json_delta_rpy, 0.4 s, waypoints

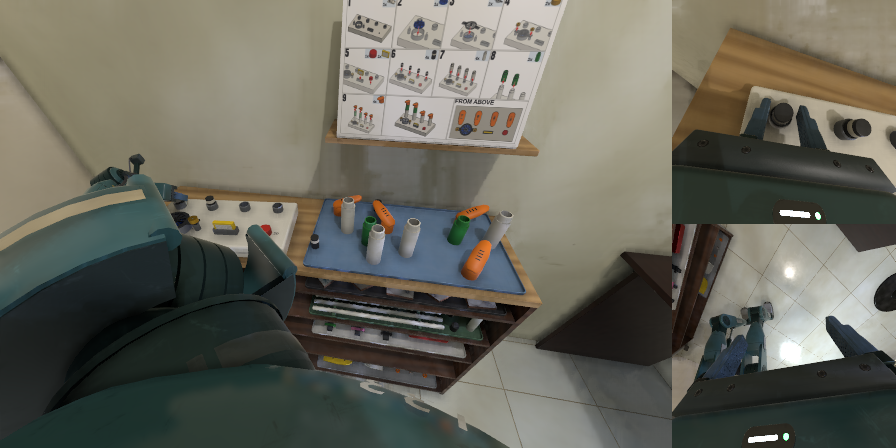R 282 -361 257, 0 0 -100, 0 -100 0, 110. L 103 883 87, 51 51 -69, 71 -70 0, 37. Base. Head 49 41. Camera 84 64 529, 49 57 -66, 76 -65 0

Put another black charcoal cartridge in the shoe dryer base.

{"right": {"position": {"x": -0.2, "y": -0.4, "z": -0.1}}, "left": {"position": {"x": -5.0, "y": -4.5, "z": 14.8}, "rotation": {"roll": -0.1, "pitch": 0.0, "yaw": 0.0}}, "base": {"forward": 0.1, "left": 0.0, "turn_left": 0.0}, "head": {"pan": -0.1, "tilt": 0.0}}
